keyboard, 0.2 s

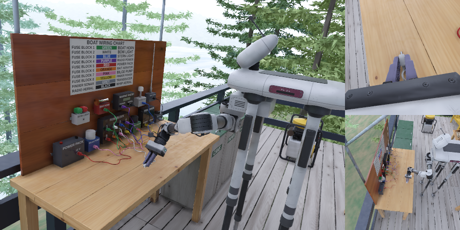R -67 680 1260, -43 71 -56, -79 0 61, 13. Base. Camera 732, 3 30 95, 99 -11 0

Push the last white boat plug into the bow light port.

> a24 r27 w8 e8 x13
